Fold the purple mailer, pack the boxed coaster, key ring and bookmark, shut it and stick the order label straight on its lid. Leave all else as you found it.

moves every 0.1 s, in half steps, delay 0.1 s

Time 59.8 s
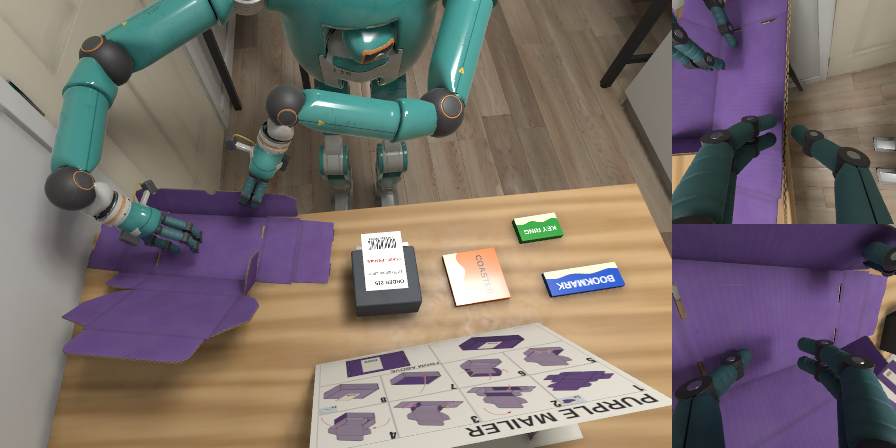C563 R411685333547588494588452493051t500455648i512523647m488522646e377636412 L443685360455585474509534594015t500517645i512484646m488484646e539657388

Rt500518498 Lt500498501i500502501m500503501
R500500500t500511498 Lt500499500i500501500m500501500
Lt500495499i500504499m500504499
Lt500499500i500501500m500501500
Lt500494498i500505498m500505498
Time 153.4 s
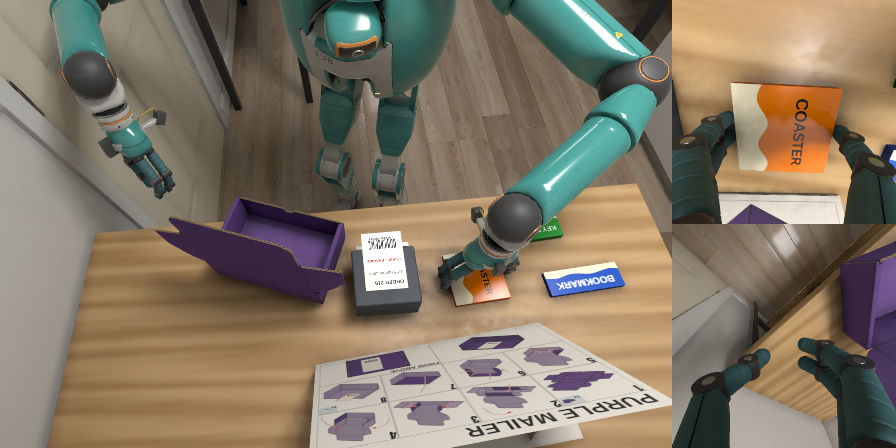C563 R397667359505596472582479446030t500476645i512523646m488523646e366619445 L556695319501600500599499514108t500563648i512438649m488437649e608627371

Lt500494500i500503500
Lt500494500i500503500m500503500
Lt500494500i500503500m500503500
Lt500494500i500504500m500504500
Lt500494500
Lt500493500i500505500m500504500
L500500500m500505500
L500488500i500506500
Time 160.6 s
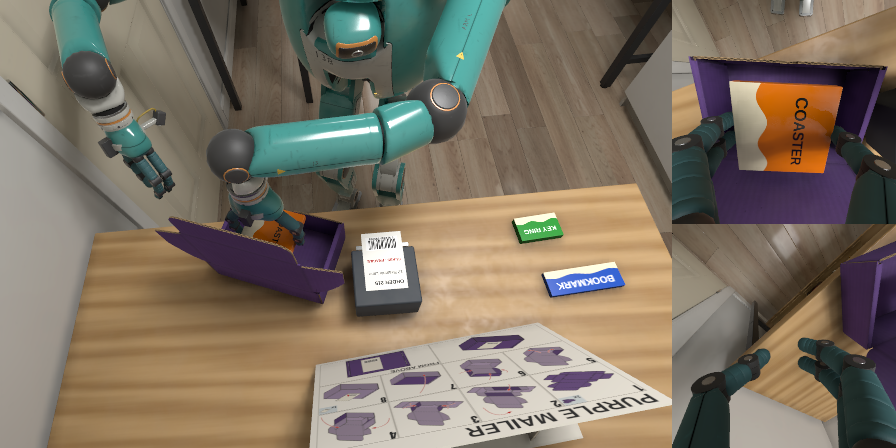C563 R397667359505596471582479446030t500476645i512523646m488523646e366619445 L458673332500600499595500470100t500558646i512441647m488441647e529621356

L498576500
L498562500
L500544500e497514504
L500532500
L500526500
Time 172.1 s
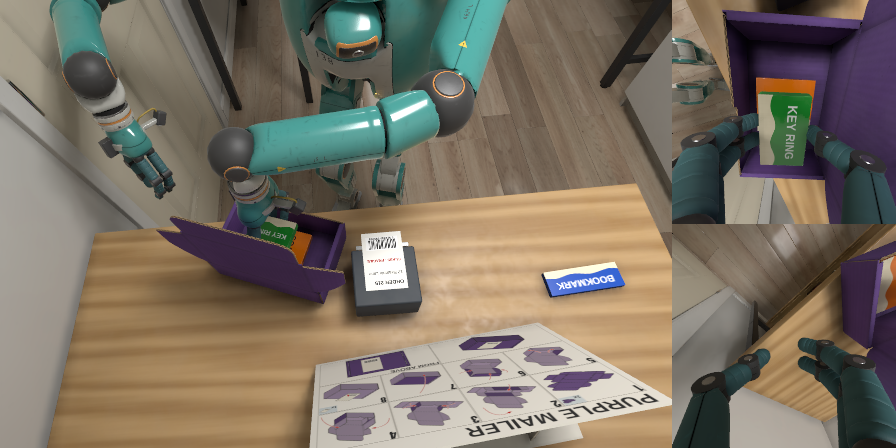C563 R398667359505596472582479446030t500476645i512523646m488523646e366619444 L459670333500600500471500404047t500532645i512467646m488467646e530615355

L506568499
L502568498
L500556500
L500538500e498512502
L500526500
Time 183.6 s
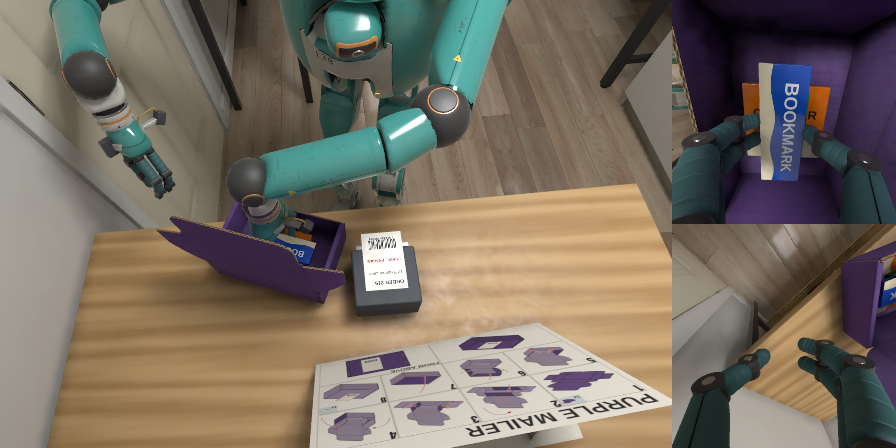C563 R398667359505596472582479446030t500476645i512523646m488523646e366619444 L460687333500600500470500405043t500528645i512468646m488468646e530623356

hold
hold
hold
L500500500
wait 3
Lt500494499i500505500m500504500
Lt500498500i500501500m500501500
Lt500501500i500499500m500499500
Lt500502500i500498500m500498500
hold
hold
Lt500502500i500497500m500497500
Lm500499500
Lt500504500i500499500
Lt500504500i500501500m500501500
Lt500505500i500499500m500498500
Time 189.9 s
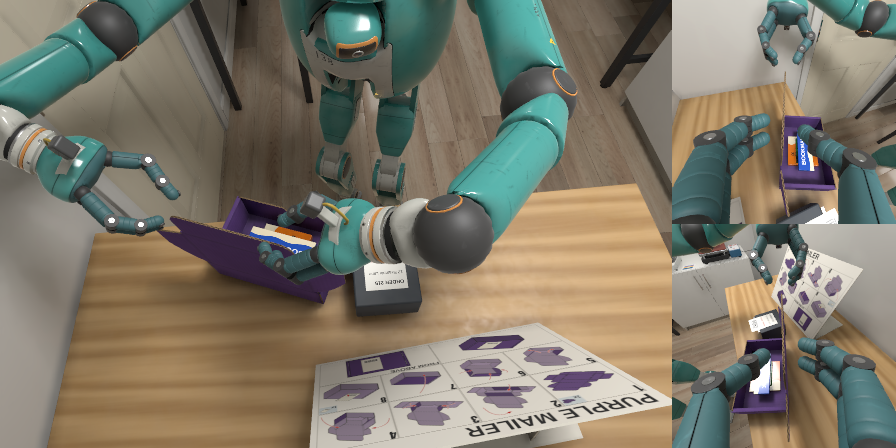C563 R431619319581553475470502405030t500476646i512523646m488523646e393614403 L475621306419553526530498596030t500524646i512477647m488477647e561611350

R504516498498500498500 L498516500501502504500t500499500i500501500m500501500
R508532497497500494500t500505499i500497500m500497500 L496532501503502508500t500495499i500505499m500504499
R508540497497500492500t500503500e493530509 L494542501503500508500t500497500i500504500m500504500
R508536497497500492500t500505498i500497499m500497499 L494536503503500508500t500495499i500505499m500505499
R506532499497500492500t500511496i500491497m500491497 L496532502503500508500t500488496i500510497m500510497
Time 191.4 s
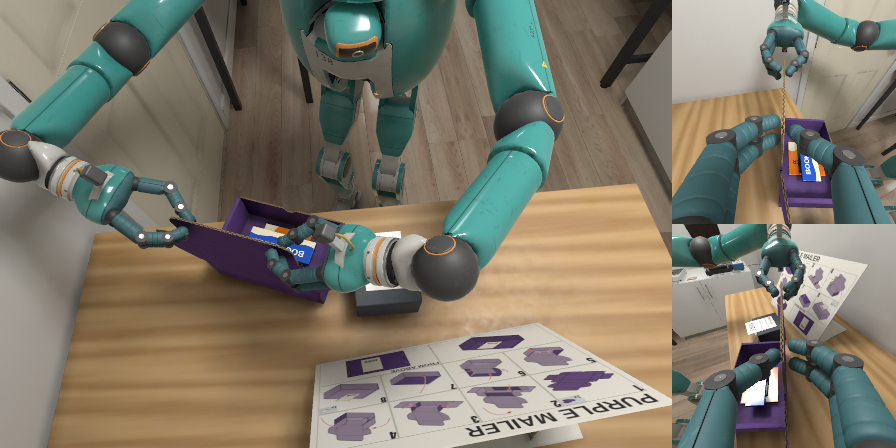C563 R434632318586542473470501405003t500491643i512511645m488511645e392625406 L473634307414542529531498595008t500513645i512488646m488488646e563624352

Rt500513494i500490496m500490496 Lt500499500i500501500m500501500
Rt500513493 Lt500496499i500504499m500504499
Rt500513494i500490496m500490496 Lt500492496i500507497m500507497
Rt500512495i500491497 Lt500489495i500509496m500509496
Rt500514493i500489495m500489495 Lt500488494i500510496m500509496
Rt500516491i500487494m500487494 Lt500484492i500513494m500513494
R500500502498500500500t500517490i500485493m500485493 L502498502496500501500t500484491i500514493
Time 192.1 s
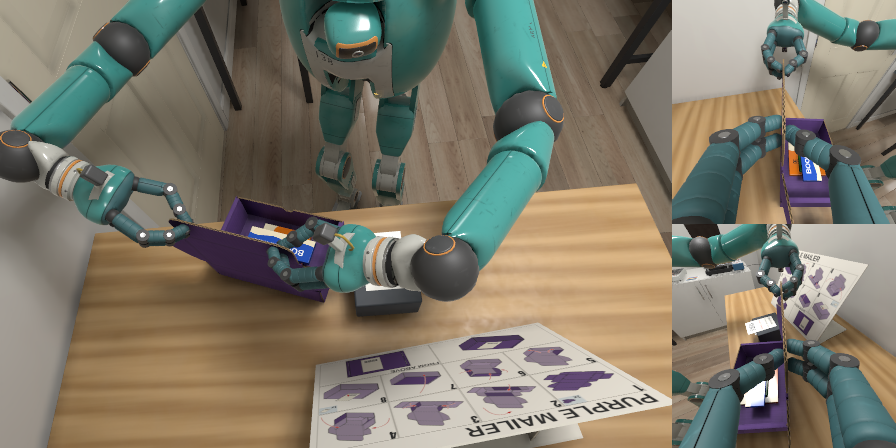C563 R434632318586542473470501405000t500494643i512509645m488508645e392625406 L473634307414542529531498595000t500507643i512492645m488492645e563624352

R503500508484500504500 L503500508484500504500t500483491i500515493m500515494
R504502514471500510500t500517490 L506502513471500510500
R504504518465500513500 L506504517465500513500i500516493
R506506517463500513500 L506504517463500513500
R506506515463498511500m500487494 L506506515463500513500
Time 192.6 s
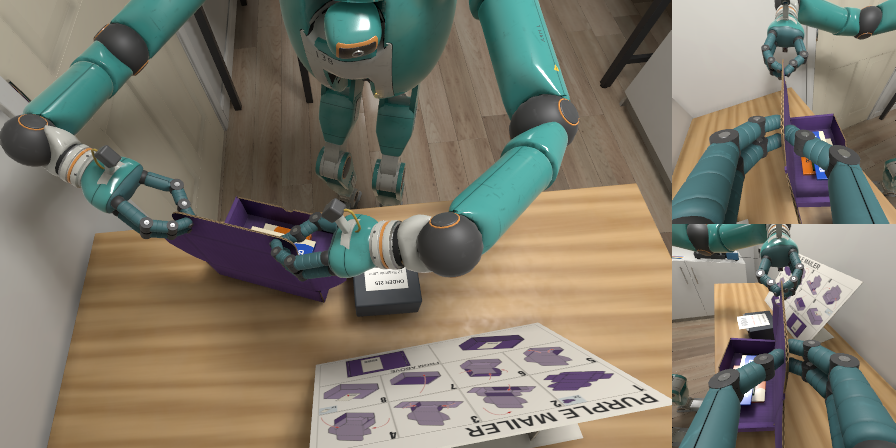C563 R434632321583542464470479407000t500494643i512509645m488507644e387630412 L474634310411541519530521593000t500507643i512491645m488494645e570628354

R504506514463498511500 L506506513463500511500
R506508513463500513500e481526537 L506508513463500511500e539522517
R506508515463500513500 L506508515463500511500
R506510515465498513500 L506510515463500511500i500518491m500511494
R506512513465498513500i500482492m500489495 L506512513465500513500
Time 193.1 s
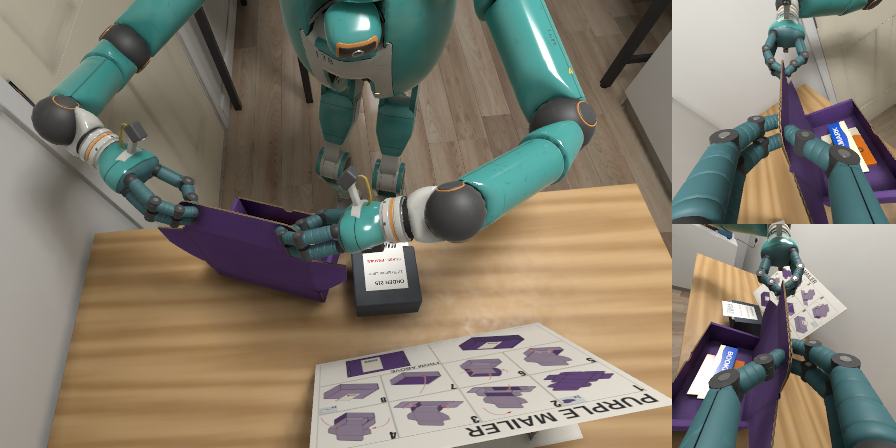C563 R436633325579535450474445420000t500494643i512510645m488506644e382639423 L475635314407536505525555580000t500507643i512490646m488495645e581635358

R506514513463498513500 L506514511463500513500
R508514515463498513500 L506514511463500511500
R508514515463500513500 L508516513463500511500
R506514513463500513500 L508514513463500511500
R506514513463498513500 L506514513463500511500
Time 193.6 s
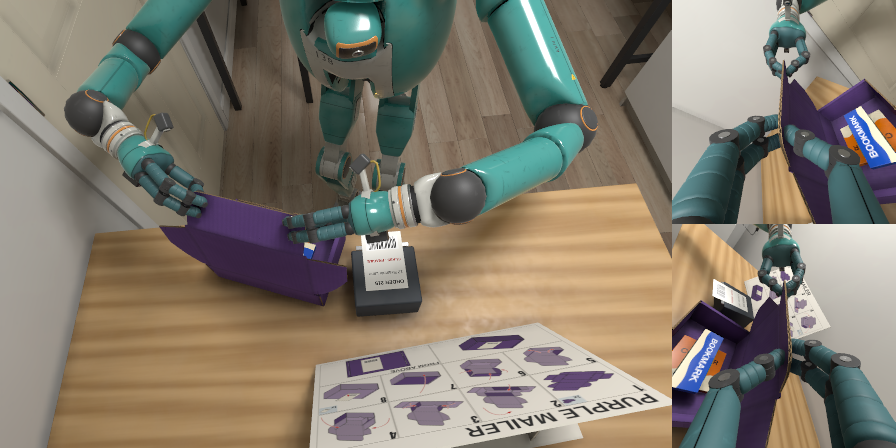C563 R437636329576525440482419444000t500494643i512510645m488507645e381648432 L476637318403525495518581556000t500507643i512490646m488494645e588645365

R506514513463498511500 L506514511463500511500
R506514511463498511500 L505514509463502513500
R503514508463498513500 L503514508463502513500e497540527
R503514508463498513500 L503514506463502513500
R503514508463498513500t500517491i500481491 L503514508463502511500
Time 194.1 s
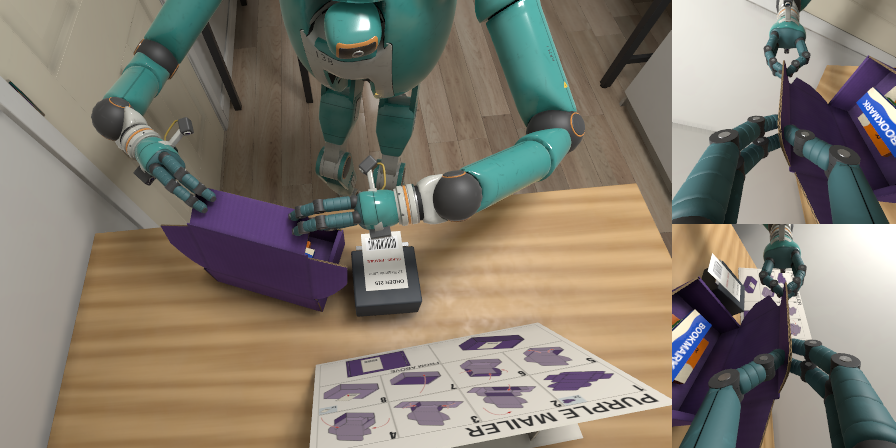C563 R438639332574511434492404475000t500494643i512511646m488506645e385659439 L477641321401511490508596525000t500507643i512490646m488495645e589656372

R503516508463498513500 L503516508463502511500
R503514508463498513500 L503514508463502513500
R503514508463496513500 L503514506463502513500
R503514508463496513500 L503514506461500513500i500519490m500510495
R503516508463498511500 L503514508461500511500
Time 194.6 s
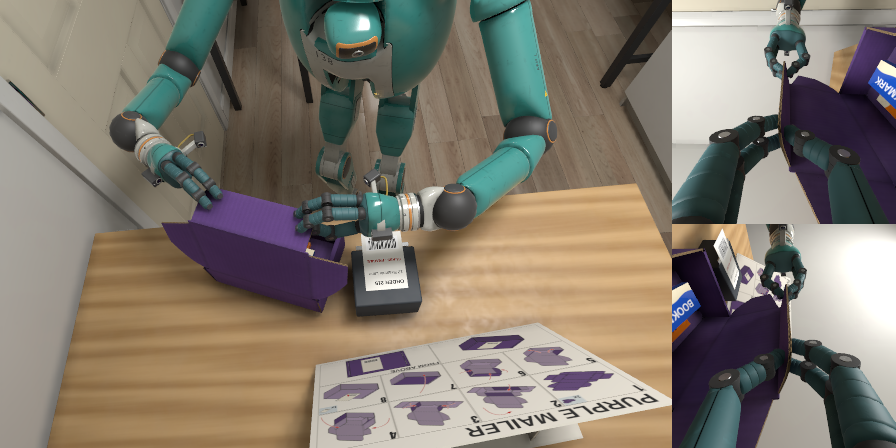C563 R439642334575497434503400509000t500494643i512511646m488506644e394670443 L478644323401496490497600492000t500507643i512490646m488495645e584668381

R503516508461498513500 L503516506463502511500
R501514504462496515500 L502514502463502511500
R500516498464496515500 L500516498461502511500
R498516496466496515500 L499514496461504509500
R498516498464496515500i500480490 L499514496463504509500
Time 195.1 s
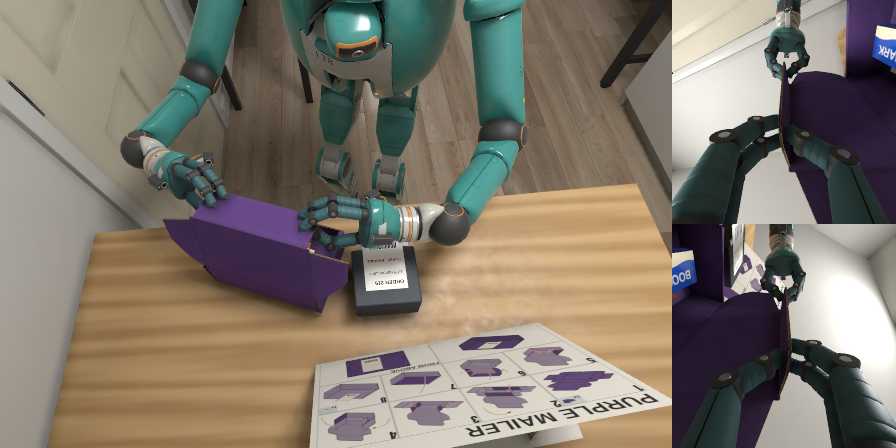C563 R439646335578484440514410542000t500494643i512511646m488506644e404677442 L478648324401483496487590458000t500507643i512490646m488495645e575677387

R498514498464496515500 L499512496463504509500e473502495
R498516496466496515500 L499514496461504509500e477498491
R498514496466496515500 L499514496461504509500
R498514496466496515500 L499512496465502509500
R498508498479496511500 L500506498478502505500
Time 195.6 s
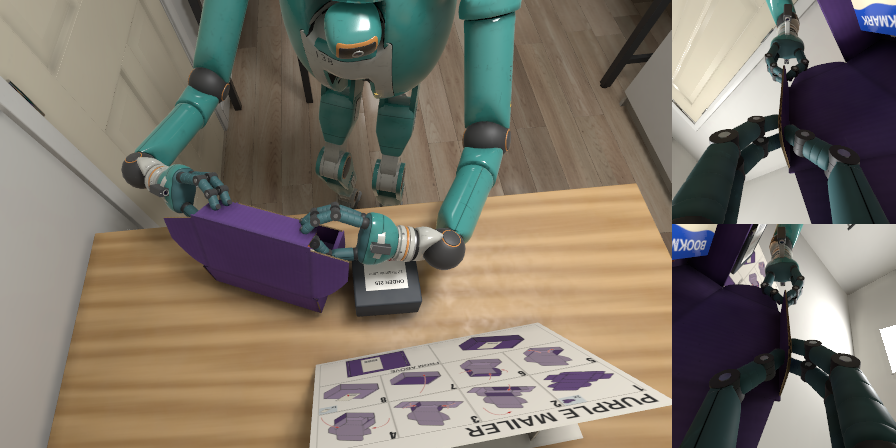C563 R439649335582475449522431569000t500494643i512511646m488506644e410678436 L478652323403475507477569431000t500507643i512490646m488495645e566677386

R498504500493498505500
L500500500498500498500
L502500500
R500502500504500499500 L502498500504500498500
R500494500523504493500i500479489m500490496 L500492500521496493500
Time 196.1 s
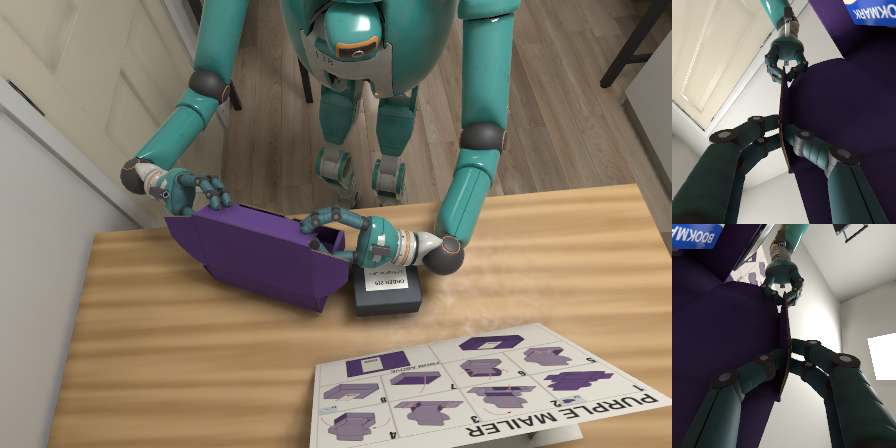C563 R439650335584474452523436574000t500494643i512511646m488506644e411677434 L478652323404475509476564427000t500507643i512490646m488495645e565677385

R500488502543508486500t500514492i500482491m500492496e476504535 L500484500543492488500t500487494i500515493m500507497
R501482504552510481500t500509496i500486494m500496499 L500480502553492485500t500496498i500505498m500503499
R500482502554510479500t500506498i500489495m500499500 L500480502555492485500t500499500i500501500m500501500
R500484500554510479500t500503499i500491496m500500501 L500482502555490487500
R502482500554510481500t500502499i500494497m500501500 L498482502555490487500t500499500i500499500m500500499
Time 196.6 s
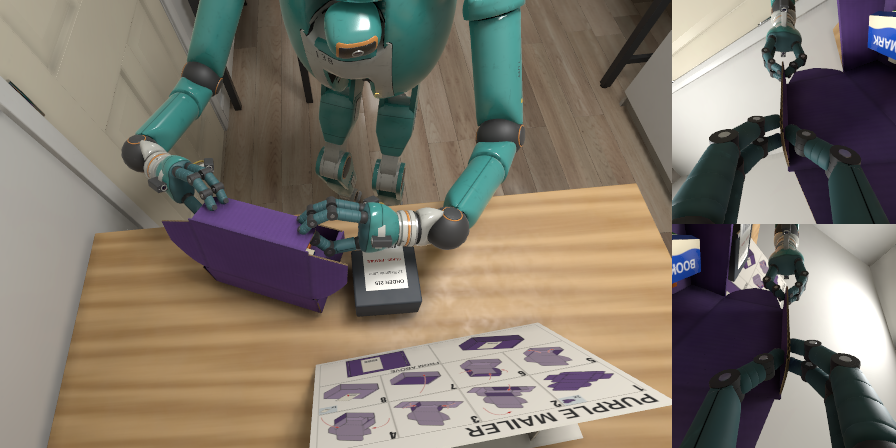C563 R439646334576485437515410540000t500493644i512511646m488507645e405677441 L478648323401486493490591459000t500509644i512490646m488494645e573677387

R502482502552510481500t500501499i500498499m500500499 L498480502555492487500t500500499m500499499e561456470
R502480500552510479500t500500499i500501500m500500499 L498480500555492487500
R500482500552510479500t500499499i500501500m500500499e438448504 L498480500555492485500i500499500
R500482500550510479500t500500499 L498480500553492485500t500502499i500496500m500497500
R499484496544508482500t500499500i500501500m500501500 L498484496545492488500t500503499m500497500
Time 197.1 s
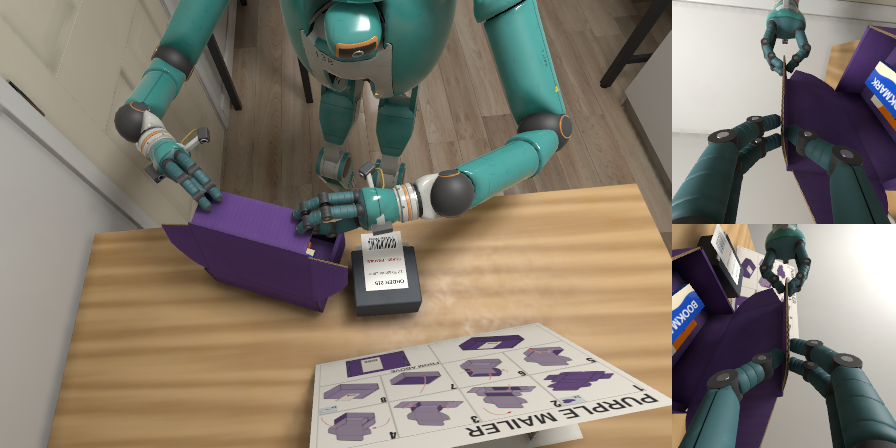C563 R439642334569506428499400491002t500492643i512512646m488509645e390668445 L478644323402506482504600508002t500510644i512489646m488492645e589664380

R497486494537506487500t500495501i500504500m500504500 L497488494537494489500t500504499m500497500
R497488492529504492500t500491502i500507501m500508501 L497490492531496490500t500506501i500496500m500493501
R497488490523504493500i500504501m500508501 L497490492525498491500t500507502i500495500m500492501
R497490490523504493500t500491501i500505500m500508501 L497490490523498491500t500508502i500494500m500490501
R497488494522506495500i500503500 L499488494521496491500t500507502i500495500m500493501
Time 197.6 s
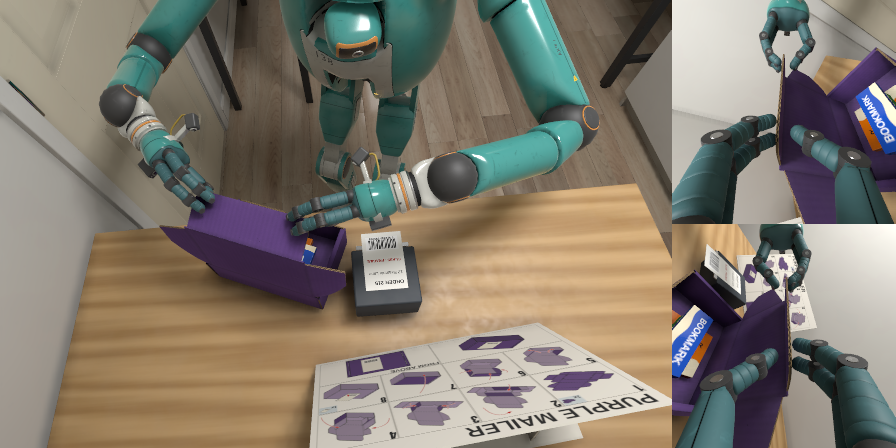C563 R438639332567520429488408463016t500484645i512517647m488517646e382657441 L477641321404521481513592538016t500517644i512483646m488484646e593651371

R498484514514512502500t500493500i500505500m500505500 L511484511511488491500t500506501i500495500m500494501
R499478538507520509500 L522480531500480488500
R500474550504524512500 L528476543496476488500
R498476547502520514500 L527476539494480489500
R489486524499494522500 L522484513486504482500
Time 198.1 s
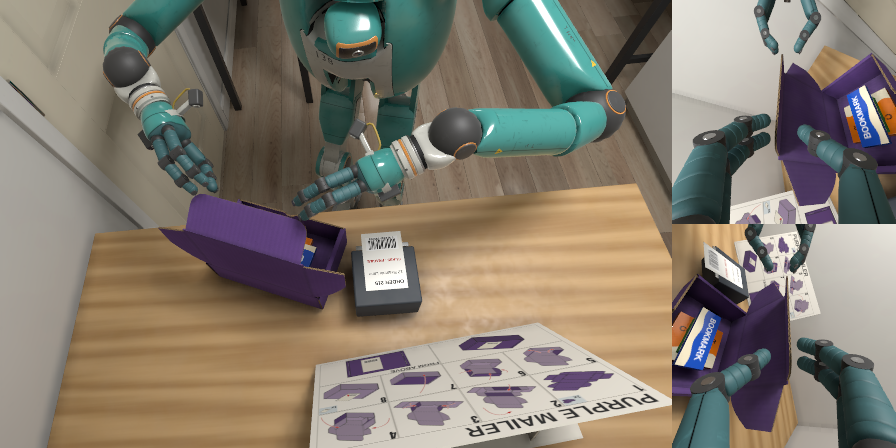C563 R437634339554531422487411456029t500476645i512522647m488522646e376649445 L482635327411531468515588544030t500524645i512477646m488477647e599643370

R482492498494468531500 L517492488474530473500
R476494487491456538500 L513492476470542470500
R476494489489454538500 L513492478470544470500
R479492491489452538500 L512490482470544470500
R481492490489452538500 L510492485468544470500
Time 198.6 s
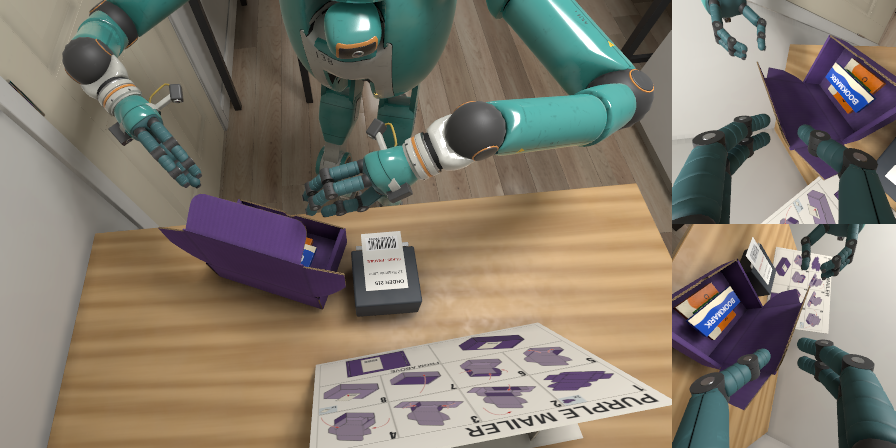C563 R432632340564544437527410465029t500476645i512523647m488522646e372638442 L487633324414548484546588513030t500524645i512477646m488477647e601629366

R480492488489454540500 L510494483468544470500
R480494488489454540500 L512494480470544470500
R481494490491454538500 L512492482470544470500
R479494491489454538500 L510492483468544470500
R480492488489454540500 L510494483468544470500
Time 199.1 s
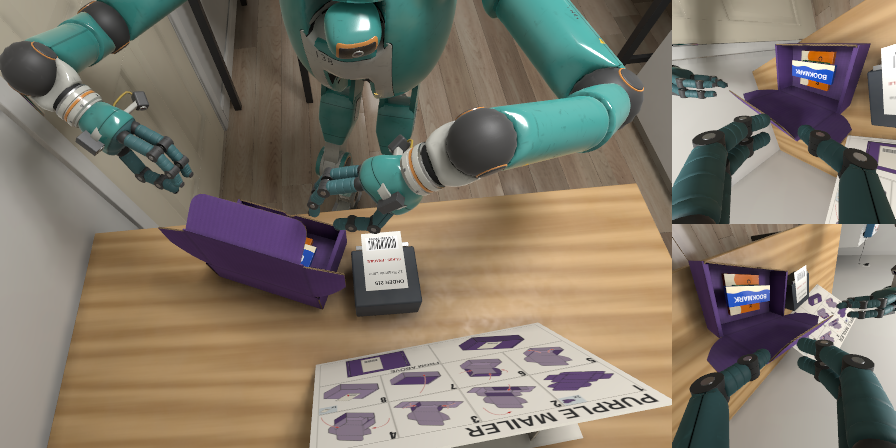C563 R427630337568563461567425496029t500476645i512523647m488522646e375629427 L490632320427569502564569466030t500524645i512477646m488477647e590621359

R480494488489456540500 L510494483468544470500
R481492490489456540500 L510494483468544472500
R481494490489454540500 L508498483468544472500
R482498488487452536500 L508506481469546478500
R484504486486452530500 L505512479470550484500
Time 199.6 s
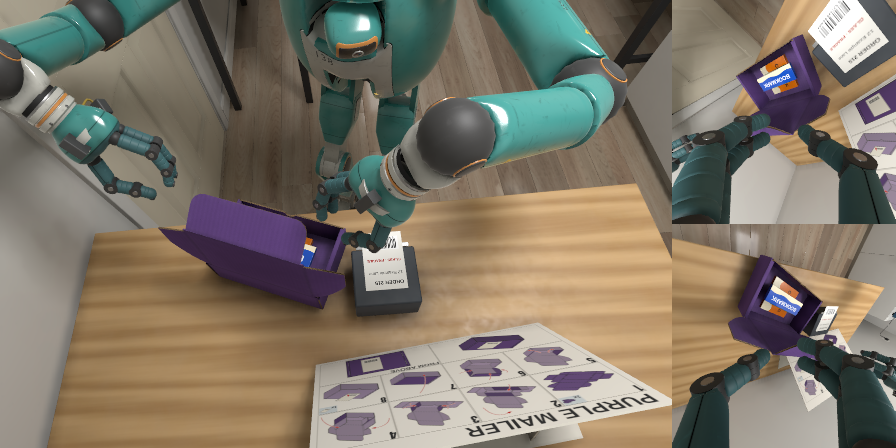C563 R422629335554582480582455536029t500476645i512523647m488522646e382616414 L493631315450587505554536424030t500524645i512477646m488477647e578612353

R484508486484450528500 L505514479470550486500
R484510486481448527500 L504514481470550486500
R484512484481448525500 L504514481470552486500
R486512484481448525500 L504518481470550486500
R484512484481448525500 L498534482474542489500
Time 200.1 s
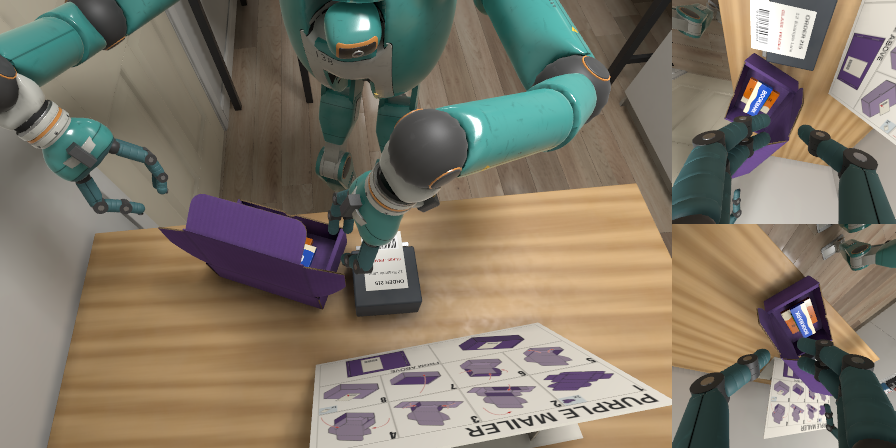C563 R417632331539591487562484577029t500476645i512523647m488522646e389610407 L495635310464593501513506401030t500524645i512477646m488477647e571609351

R486516486483450524500 L492546487483532492500
R494532485484458520500 L493532493491518495500
R500544486488468516500 L498512496496506499500
R501532492493482509500
R501510496
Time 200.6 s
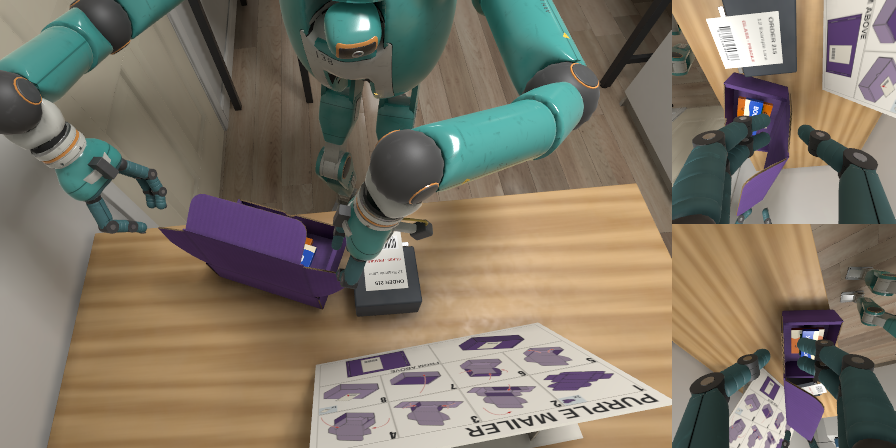C563 R414640327527595487529505596029t500476645i512523647m488522646e392610404 L494642307469595497493495400030t500524645i512477646m488477647e568611351

L500498502
hold
R500504500t500502501i500498500m500499501 L498504498
R504526499500506500500t500503499i500497499m500498499 L495524491500496500500t500496499i500502499m500503499e498504500
R508548497502512500500t500502500i500497500m500498500 L490546485500494500500t500497500i500503500m500503500
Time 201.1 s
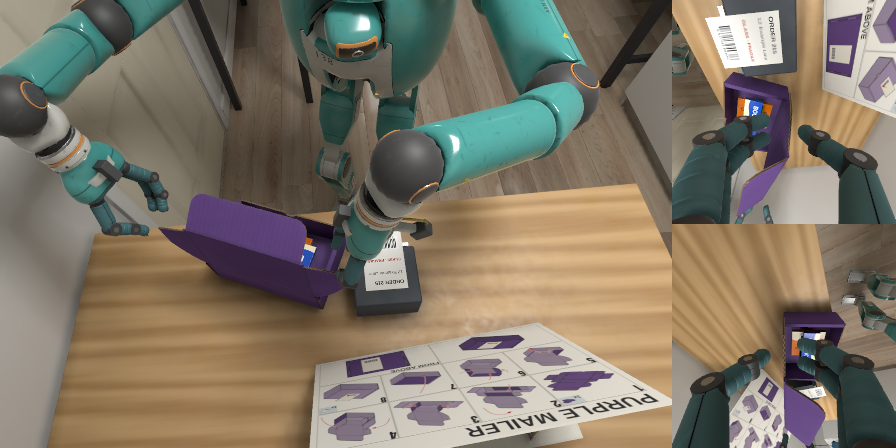C563 R415641327526596486529506596028t500477645i512522647m488522647e392611404 L494643307469595497494495400030t500524645i512477646m488477647e569611351

R511560493502510500500t500503499i500497499m500497499 L486556488t500496499m500503499
R513556490t500508498i500493499m500493499e500524502 L483556494t500491497i500507498m500508498
R511542494t500503501i500497501m500496501 L486544498t500497501i500504501m500504501
R508528497t500502501i500497501m500497501 L490530499t500500501i500501500m500500501
R508522497t500501502i500498501m500497501 L492522501t500495499i500505499m500504499
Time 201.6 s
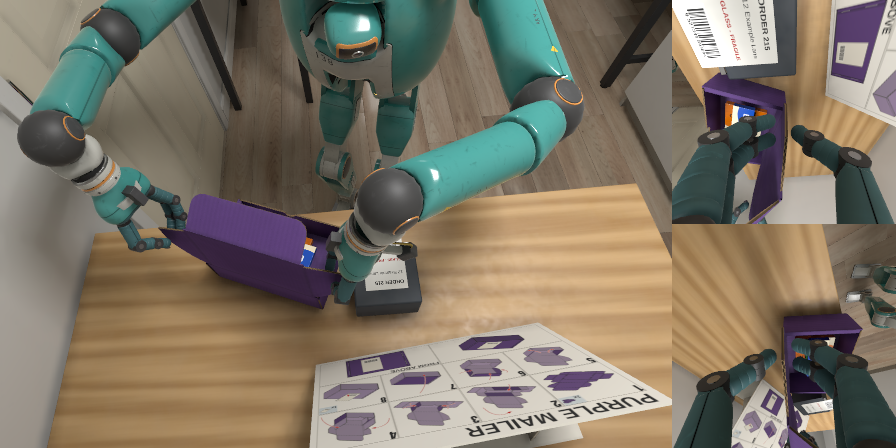C563 R418655325526596486534505594016t500483644i512516646m488517646e392618405 L490656304469595496496495400016t500517644i512483646m488484646e566617351

R506522497t500504499i500496499m500497499 L494522501t500499500i500501500m500501500
R504514498t500510496i500491497m500492497 L496514499t500492498i500506499m500507498
Rt500502499i500498499m500498499 Lt500501501i500500501m500501501
Rt500504499i500496499m500496499 Lt500497499i500502499m500503499
Rt500497502i500502501m500502501 Lt500491497i500507498m500507498
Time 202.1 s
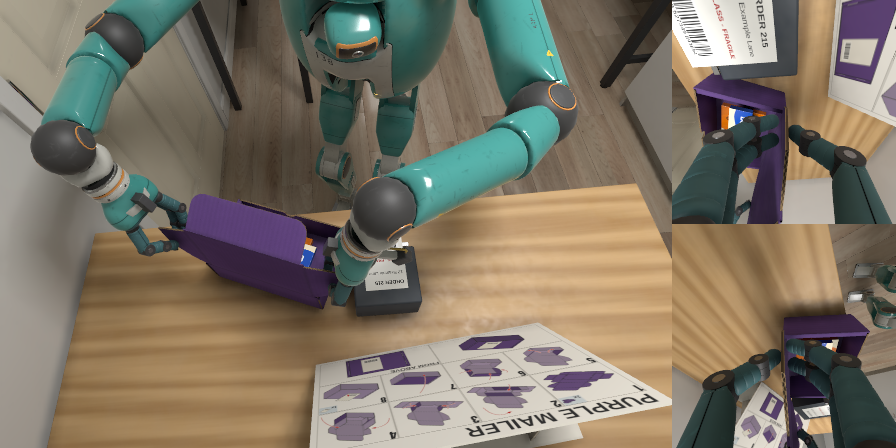C563 R419658325526596486534505594005t500488643i512511645m488511645e392620405 L489660304469595496496495400010t500513644i512486646m488487646e565619351

Rt500503499i500497499m500498499 Lt500501501i500499501m500500501
Rt500498501i500501501m500502501 Lt500496499i500504499m500504499
Rt500505498i500496499m500497499 Lt500493497i500506498m500506498
Rt500499501i500501501m500502501 Lt500491496i500508497m500508497
Rt500504499i500497499m500497499 Lt500493497i500506498m500506498
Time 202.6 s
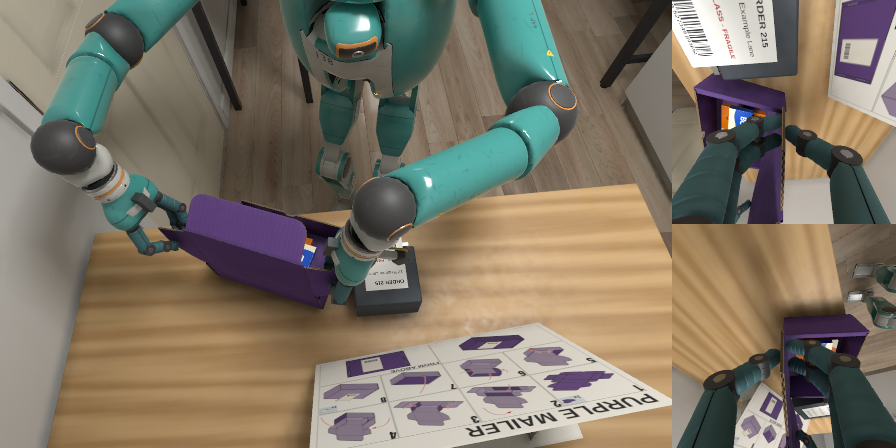C563 R419658325526596486534505594004t500490643i512509645m488511645e392620405 L489660305469595496496495400000t500508643i512491644m488491645e565619351

Rt500509497i500494498m500493498 Lt500493497i500506498m500507498
Rt500516492i500488494m500487495 Lt500489495i500509497m500509496
Rt500516492i500487494m500488495 Lt500487493i500511496m500511495
Rt500516492i500486494m500488495 Lt500485492i500512495m500513494
R500498500500502500500t500516491i500486494m500487495 L500500500500496500500t500484492i500513495m500514494
R500500502498512498500 L500500502502486502500
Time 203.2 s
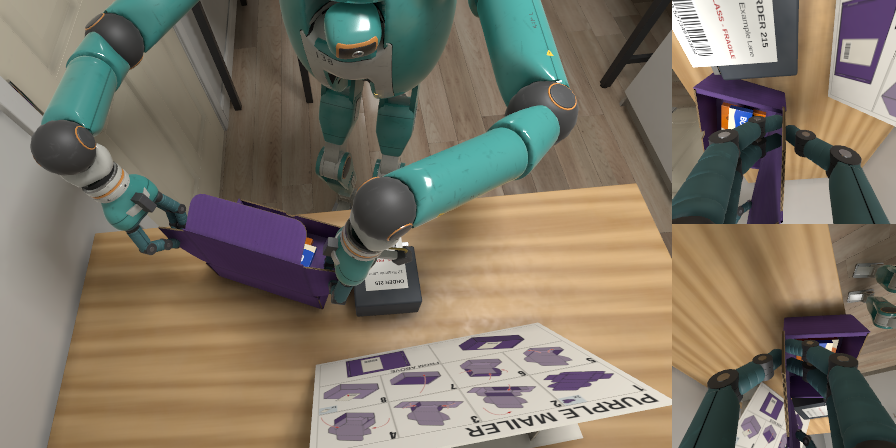C563 R419658325526596486534505594000t500493643i512508645m488508644e392620405 L489660305469595496496495400000t500507642i512492645m488492645e565619351

R502500504498524498500t500517491i500485493m500487494 L501500504502474502500
R503500506500530498500 L501500504500468502500t500483491i500513494
R503500506500530500500 L500500502500470502500
R503500506500530500500 L500500500500482500500m500516493
R503500506500530498500i500487494
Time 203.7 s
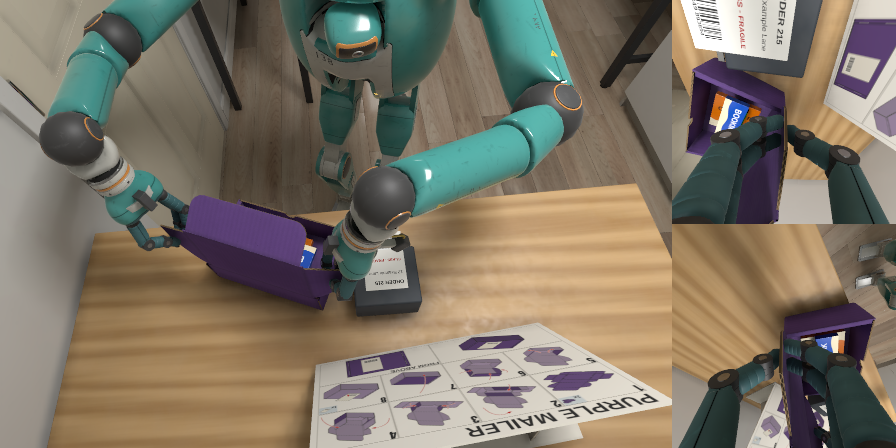C563 R419658326523595480553505585000t500493643i512506645m488508645e389622408 L489660305469595490518496402000t500507643i512493645m488492645e568620352

R503500506498530498500
R503500508498530498500 L500500502500496500500
R505500507499532496500i500489494m500485493 L501500506501484504500
R507500507499534494500 L501500508503472508500
R507500509497534494500 L501502510503464510500
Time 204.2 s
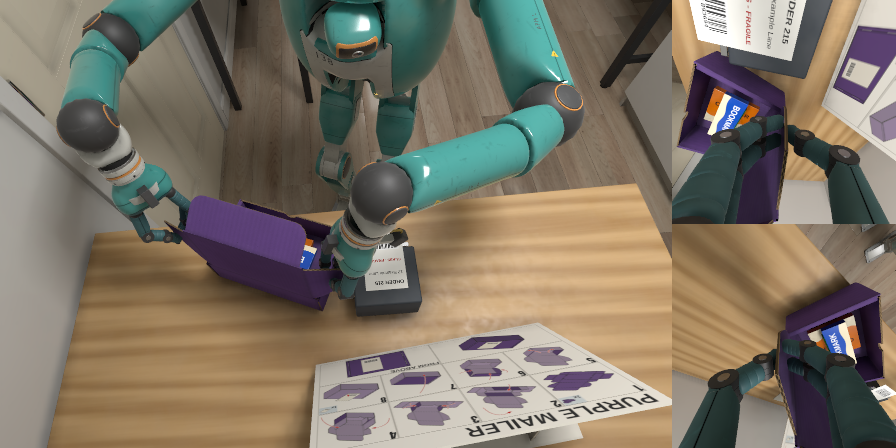C563 R420658327519595473575504566000t500492644i512505644m488509645e387624411 L489660306469594488525496403000t500507643i512493645m488492646e569620352

R507500509497534494500 L500502512501462508500
R507500509497536494500 L498500514501464508500e519502504
R507500509495536495500 L498502512501464510500i500511495m500518491
R509500507495536493500i500490496m500483492 L498502512501464510500
R511500507495536493500 L496500513501462510500
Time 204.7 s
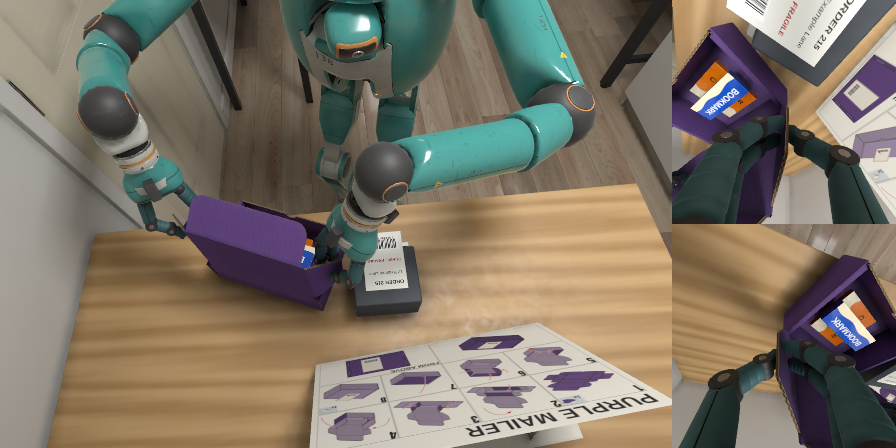C563 R422658329514593465592501539000t500492644i512505644m488510645e384627415 L489660308467592478556501417000t500507643i512494644m488491646e574622353

R511500507493536493500 L494500513499462510500
R511500505493536493500 L491500511499464508500
R513500504493534493500 L489500511499464508500
R515500504493534495500i500491496m500481491e502502500 L487500512499462508500i500509496m500519490
R514500502495536495500e505502495 L487500512499462508500
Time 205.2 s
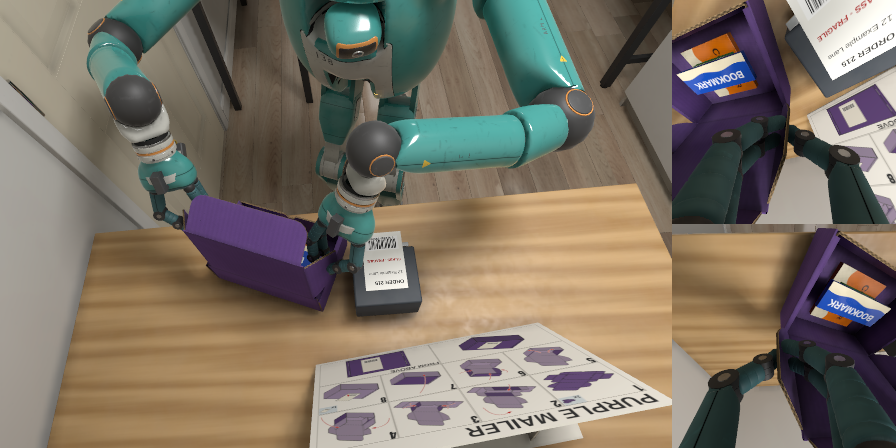C563 R425658331507590457600496508000t500493643i512505645m488510646e384631416 L487660311469589466580505441000t500507643i512495644m488490646e574625353

R514498500493536495500 L487500510499462508500
R516500500493536495500 L487502510499462508500
R516500500493536495500 L485502510497462508500
R518500500494536497500 L483502510495464507500
R518500498492534497500 L485502510497466506500
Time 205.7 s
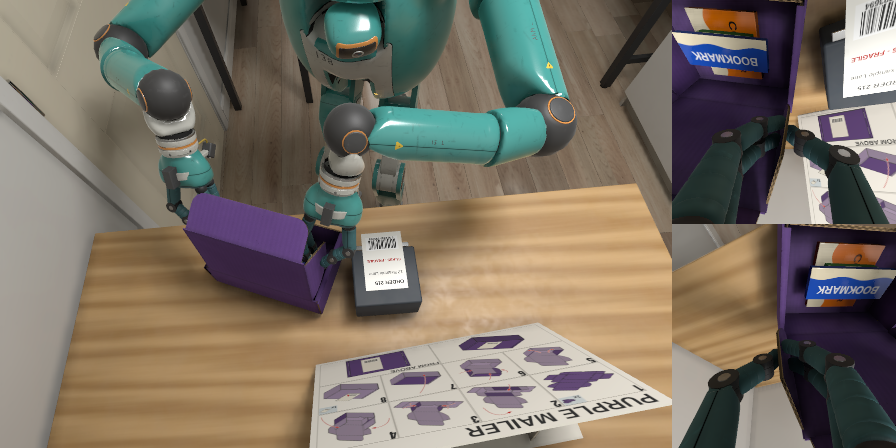C563 R429659331496587452596491475000t500493643i512505645m488510646e386632414 L483660314477586455595511472000t500507643i512494644m488491646e568627353

R518498498492534497500 L491502505499478504500
R516502500492532497500 L498504502496492502500
R513510508480520499500 L505512509487500510500
R511518521470504500500 L509520519476502517500
R507520525466494502500 L509522523472508520500
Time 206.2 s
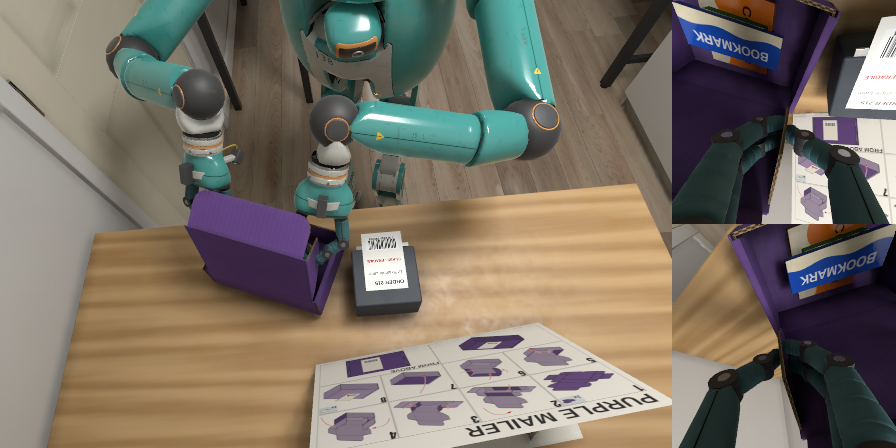C563 R433660331484582446586485451000t500493643i512505645m488509646e391636411 L481661316480582447598516487000t500507643i512494645m488491646e566630353

R505520524466488504500 L511520523472514518500
R507522521468482504500 L513524521472516516500
R505522522469480506500 L511524519472518516500
R503522520471480508500 L510524515471520512500
R502522516473478512500 L510524513471522508500
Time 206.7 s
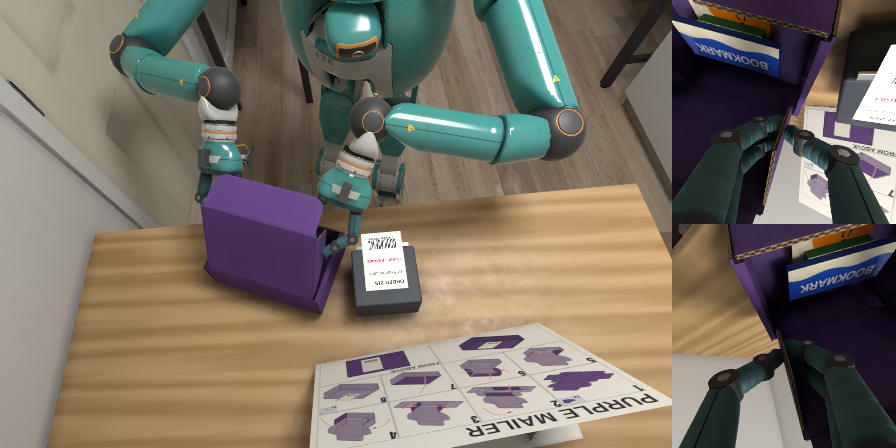C563 R434665337490561422591475468000t500493643i512506645m488509645e383646427 L484666321460561432592525469000t500506643i512493645m488491646e581640360

R502522514473478512500 L509524511471522508500
R502524514473478512500 L509526511473522508500
R500526514471478512500t500516491i500488494m500483491 L509526511471522508500t500485492i500512495m500519490
R500524512473480512500 L507526509471518508500
R501516508483488508500 L505518505482512504500
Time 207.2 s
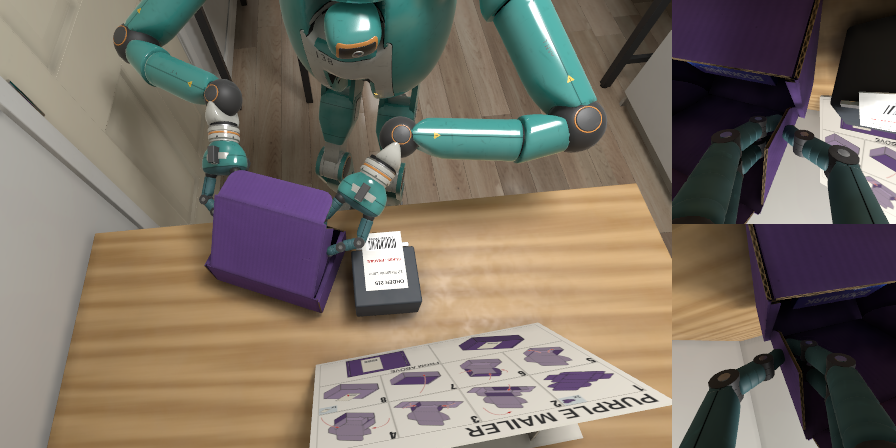C563 R435671340502539408598480493000t500493643i512507646m488508645e377651443 L486672324442539428581520445000t500506643i512492645m488491646e594647369

hold
hold
R500500500 Lt500489495i500510496m500514493
L500502500498500500500t500496499i500503499m500505498
Lt500501500i500499500m500499500
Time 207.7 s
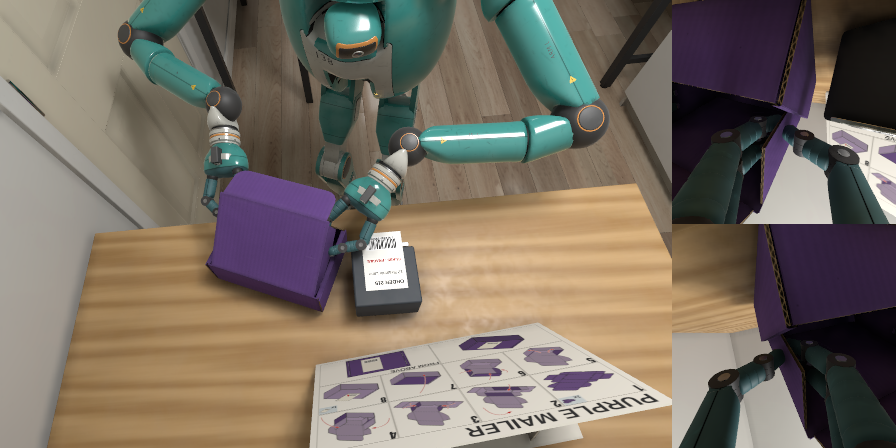C563 R435673341505532405599483500000t500494643i512507646m488508645e377653448 L486674325438533429578517440000t500506643i512492646m488491646e597649372

hold
Lt500501500i500499500m500499500
L500502502t500502500i500498500m500498500
L507504521496500502500t500506500i500494500m500494500e506508511
L513506541490500503500t500509501i500494500e515518522
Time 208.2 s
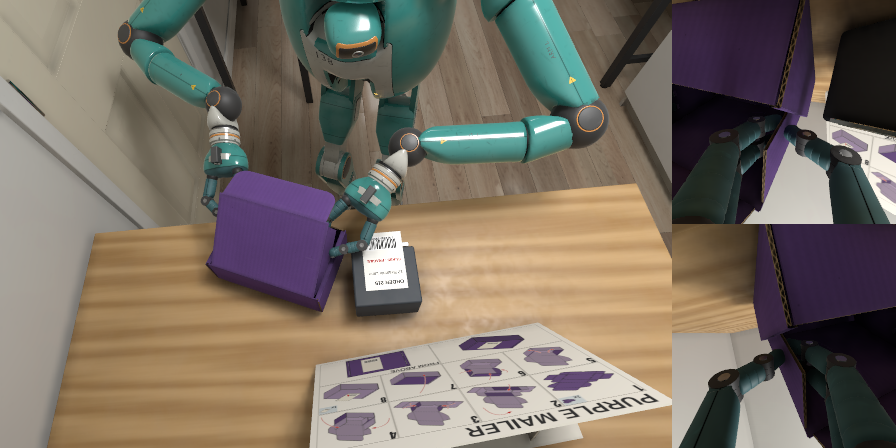C563 R435673341505532406599483499000t500494643i512507646m488508645e377653448 L486675325438532428578516440002t500509643i512490646m488489646e597650373

L519504550490504503500t500510501i500494500
Rt500515493i500487494m500482490 L518498548495510505500t500506501
L524490541497518506500t500502501
L536486530503522506500t500501501i500497500m500497500
L563484502524512495500
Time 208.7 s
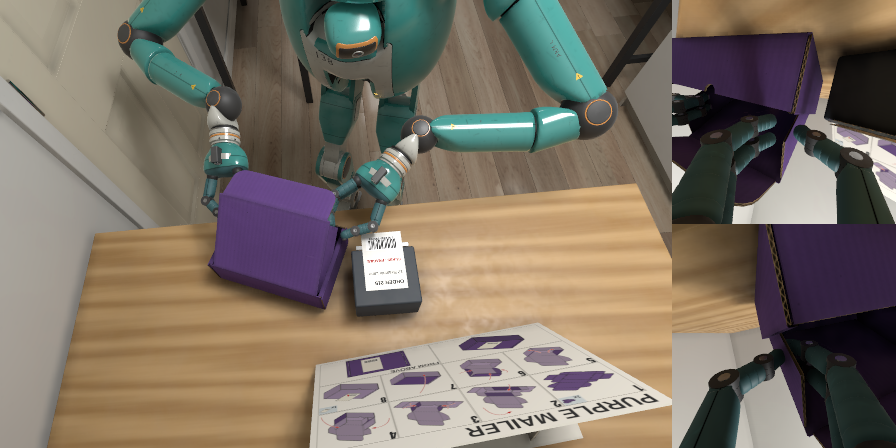C563 R435673341505532406599483500000t500494643i512507646m488509646e377653448 L491674337431525432573516433019t500519645i512483646m488484646e605651380

L582482475540502481500
L555468475531510472500
L517454488514524466500
L498448496504530465500t500503500i500497500m500497500
L496450497502530467500
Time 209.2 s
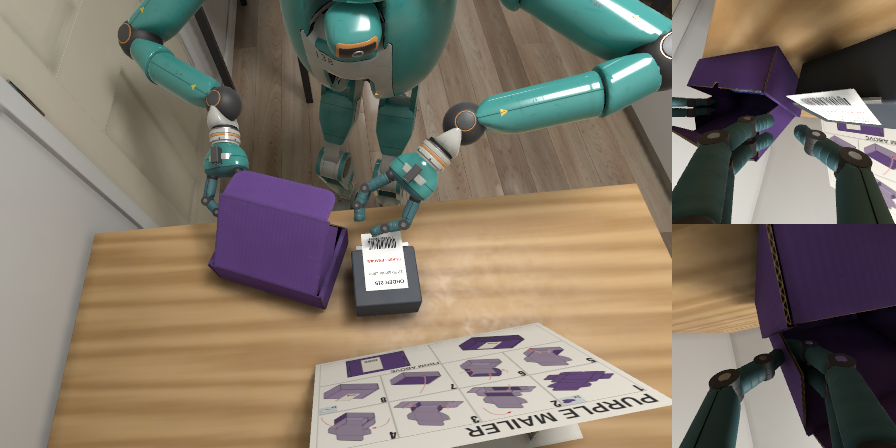C563 R435673341505532406599483500000t500493643i512507646m488509646e377653448 L504668335431551449567518428022t500520645i512481646m488481646e616617376

L498454496502530469500
L496452497502530469500m500499500
L494450497504530469500
L492450499504530469500t500502500i500498500m500498500
L476458503504536465500t500503500i500497500m500497500
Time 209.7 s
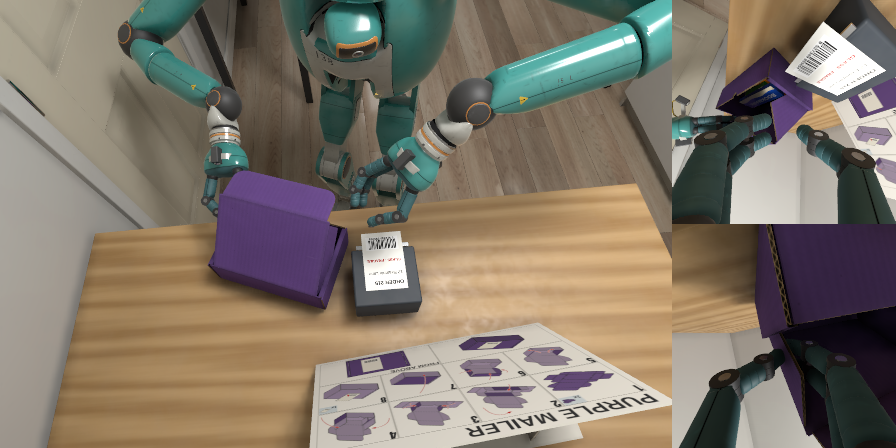C563 R435673341505532406599483500000t500494643i512507646m488509646e377653448 L504655334437571469547503412027t500523645i512478646m488478646e610593372

L454468506503542459500
L435474510502544455500e391472439
L427480511502544455500t500502500i500498500m500498500e371472442
R500500500 L425484512502542455500t500504500i500496500m500496500e361478452
L425488514504542455500e352480465
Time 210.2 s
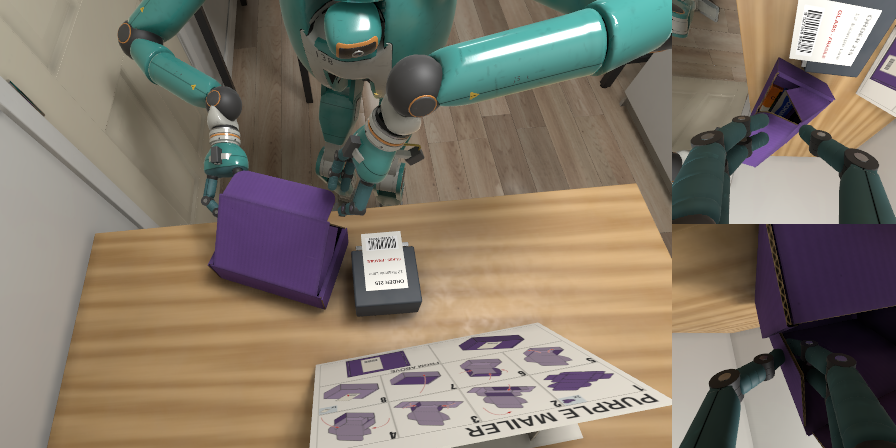C563 R435673341505532406599483500000t500494643i512507646m488509646e377653448 L491646336461591491510495401033t500526645i512475646m488475647e587585360

Rt500514493m500481489 L414496519503538461500e346484480
L397516529502532467500e342500492
L386524535501526474500e338510507
L384528539501524476500e336518523
L417520529500518484500
